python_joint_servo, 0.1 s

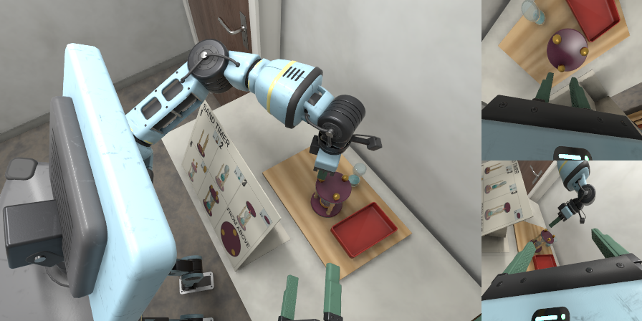R joints 87 49 -45 123 -83 38 108, 477 -62 339, 30 94 -15, 48 -2 88, 110. L joints 139 31 -110 78 -68 88 -164, 582 209 217, -1 0 -100, -46 -89 0, 32. Torso joints 421. Base. Camera 402 -124 886, -4 50 -86, 99 -9 -10
right.servo_j([1.521, 0.862, -0.780, 2.148, -1.446, 0.661, 1.889])
right.gripper.move(0.110)
left.servo_j([2.433, 0.533, -1.927, 1.355, -1.188, 1.534, -2.869])
left.gripper.move(0.032)
torso.move(0.421)
base.move(0.000, 0.000, 0.000)

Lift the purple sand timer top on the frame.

right.servo_j([1.526, 0.739, -0.865, 2.018, -1.423, 0.650, 2.207])
left.servo_j([2.429, 0.538, -1.925, 1.364, -1.194, 1.528, -2.865])
